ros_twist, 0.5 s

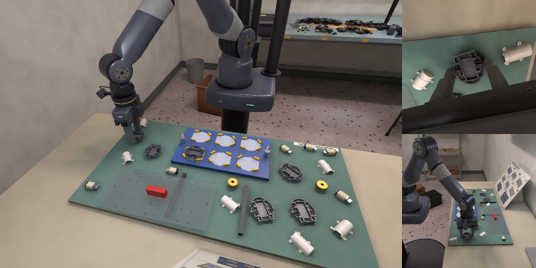R 468 -266 32, 0 1 -100, -98 -19 0, 53. Base. Camera 938 105 476, -74 -22 -63, -27 96 -3

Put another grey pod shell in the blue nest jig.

twist: {linear: {x: -0.044, y: 0.208, z: 0.114}, angular: {x: 0.00, y: 0.01, z: -0.17}}
gripper: {position: 0.044}
cmd_vel: {linear: {x: 0.000, y: 0.000}, angular: {z: 0.000}}
